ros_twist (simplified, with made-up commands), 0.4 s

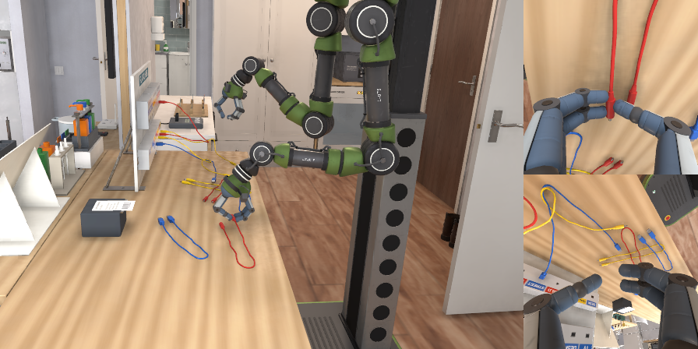R 422 -368 1033, 22 26 -94, -76 65 0, 21, tips 0 -20 130, 12 18 131, -12 19 131. L 427 163 825, 4 -9 -99, 99 16 3, 6, tips 0 12 128, 12 -11 130, -12 -11 130. Base. Camera 541 1526 1429, -14 -94 -31, -99 13 5

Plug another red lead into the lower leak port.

right_twist: {linear: {x: 0.000, y: 0.000, z: 0.000}, angular: {x: 0.00, y: 0.00, z: 0.00}}
right_gripper: {position: 0.021}
right_thumb: {thumb_x: 0.000, thumb_y: 0.000, thumb_z: 0.000}
right_index: {index_x: 0.000, index_y: 0.000, index_z: 0.000}
right_middle: {middle_x: 0.000, middle_y: 0.000, middle_z: 0.000}
left_twist: {linear: {x: 0.001, y: 0.002, z: 0.023}, angular: {x: 0.00, y: 0.00, z: 0.00}}
left_gripper: {position: 0.000}
left_thumb: {thumb_x: 0.000, thumb_y: 0.000, thumb_z: 0.000}
left_index: {index_x: 0.000, index_y: 0.000, index_z: 0.000}
left_middle: {middle_x: 0.000, middle_y: 0.000, middle_z: 0.000}
cmd_vel: {linear: {x: 0.000, y: 0.000}, angular: {z: 0.000}}
